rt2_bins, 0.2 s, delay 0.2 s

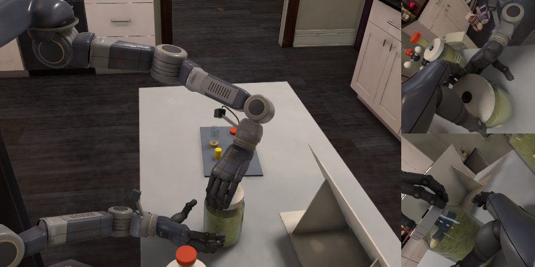R 558 102 91, 64 77 -3, 77 -64 0, 96, tips 15 -24 116, 21 118 117, 4 118 118, -13 119 114, -28 115 94. L 584 136 164, 0 0 -100, 33 94 0, 90, tips 14 10 124, 21 -95 126, 4 -96 125, -12 -92 122, -27 -93 108. Base. Camera 766 -584 856, -27 78 -57, 94 34 2

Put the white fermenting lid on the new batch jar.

0 128 128 128 128 128 128 0 128 128 128 128 128 128 128 128 128 128 128 128 128 128 128 128 128 128 128 127 129 3 128 137 125 128 122 128 128 124 128 128 125 128 128 126 127 128 128 128
